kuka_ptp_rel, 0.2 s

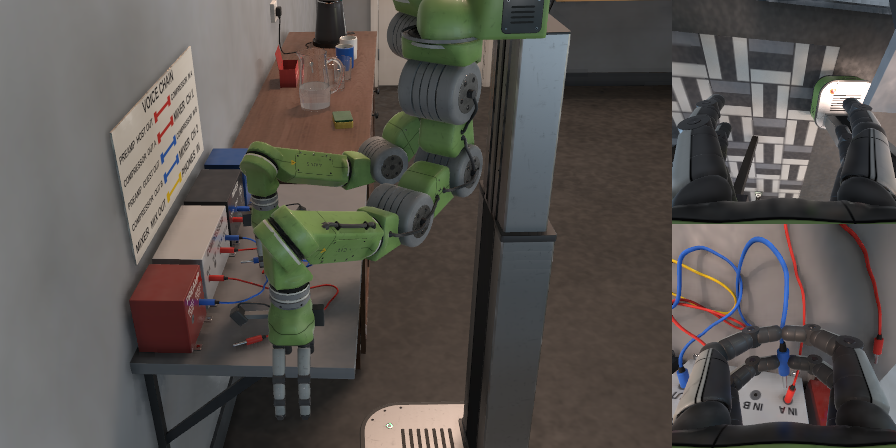R joints -28 -11 48 71 124 140 53, 432 -43 86, 0 -1 -100, -19 98 -1, 0, tips 19 -8 131, 18 5 131, -18 11 130, -18 -12 130. L joints 54 -15 82 46 118 151 154, 332 503 210, 0 0 -100, 0 -100 0, 126, tips 18 74 147, 18 -74 147, -18 -74 147, -18 74 147. Torso joints 747. Base. Camera 237 1368 962, 2 -87 -48, -100 -1 -3

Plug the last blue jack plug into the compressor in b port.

R: PTP_REL {A1 3.69, A2 4.75, A3 -5.11, A4 -1.21, A5 2.66, A6 -3.41, A7 8.63}
R: GRIP(0.2)
L: PTP_REL {A1 0.06, A2 0.01, A3 -0.01, A4 -0.01, A5 0.03, A6 -0.01, A7 -0.04}
